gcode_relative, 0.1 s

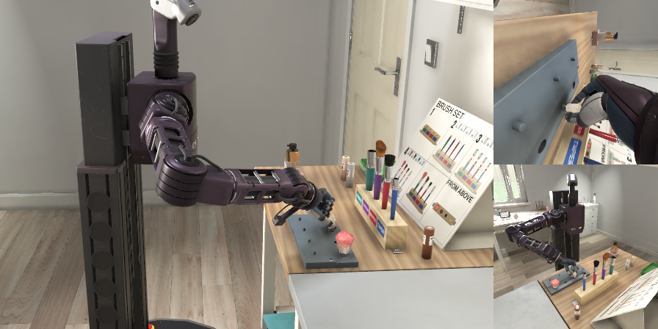R 478 -207 34, 70 8 -71, -12 99 0, 7, tips 12 25 104, 13 53 106, 5 36 63, -9 33 55, -18 33 50. Base. Camera 351 -1564 637, -5 95 -32, 100 6 1

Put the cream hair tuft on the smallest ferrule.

G91 G1 X0.0 Y0.0 Z0.0 A0.0 B0.0 C0.0 S0.3
M100 (thumb) 0.0 0.9 0.0
M100 (index) 1.1 -2.4 0.0
